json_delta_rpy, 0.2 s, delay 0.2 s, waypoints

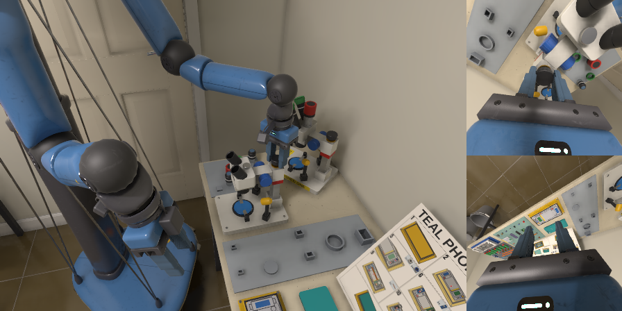R 396 -391 299, 32 0 -95, 0 100 0, 44. L 567 4 206, 2 0 -100, -80 60 -2, 33. Base. Camera 543 -684 801, -11 75 -65, 99 14 -1

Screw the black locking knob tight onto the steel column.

{"right": {"position": {"x": -0.1, "y": -0.2, "z": -0.6}}, "left": {"position": {"x": 0.0, "y": 1.0, "z": -0.2}, "rotation": {"roll": 0.8, "pitch": 0.1, "yaw": -47.8}, "grip": 0.00}, "base": {"forward": 0.2, "left": -0.3, "turn_left": 0.0}}
